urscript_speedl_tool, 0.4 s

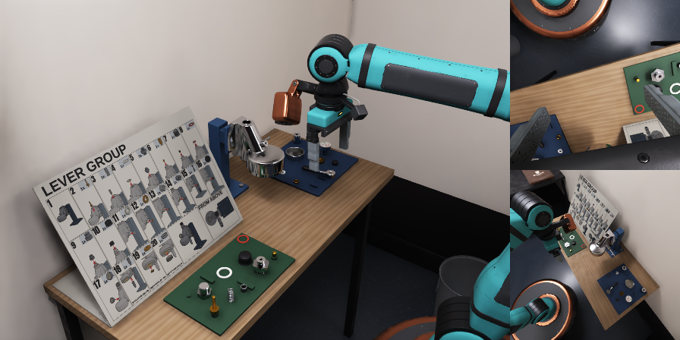R 163 622 1017, 5 100 -3, -65 1 -76, 110. Base. Camera 906, 0 55 84, 100 1 0

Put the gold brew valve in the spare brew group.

speedl(in_tool([-0.033, 0.263, 0.027, 0.02, -0.05, -0.11]), a=5)
rq_move(0)
set_base([0.000, 0.000, 0.000])
